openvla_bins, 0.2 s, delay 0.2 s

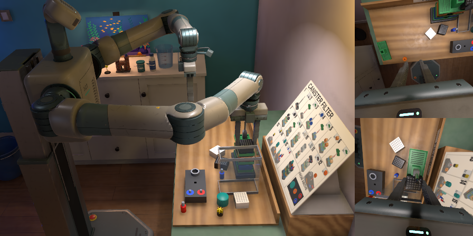R 262 100 1274, 5 86 51, 100 -4 -3, 52. L 56 -96 1439, 5 85 52, 1 52 -85, 38. Base. Camera 1720, -5 -85 -52

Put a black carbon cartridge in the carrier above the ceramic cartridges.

128 129 129 128 128 128 100 128 128 128 128 128 128 77 128 128 128
